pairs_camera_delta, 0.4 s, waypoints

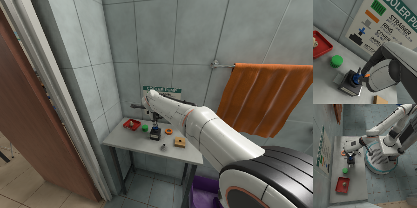R -5 135 729, 1 86 52, 22 -51 83, 0, tips 22 51 176, 23 80 178, 9 64 89, -14 60 80, -31 59 72. Camera 586, 0 -89 -46

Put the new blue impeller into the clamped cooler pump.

position x=+1 y=+1 z=+1 thumb thumb_x=+1 thumb_y=+9 thumb_z=-3 index index_x=+1 index_y=-9 index_z=-3 middle middle_x=+0 middle_y=+0 middle_z=+1 ring ring_x=+0 ring_y=+0 ring_z=+0 little little_x=+1 little_y=+0 little_z=+0
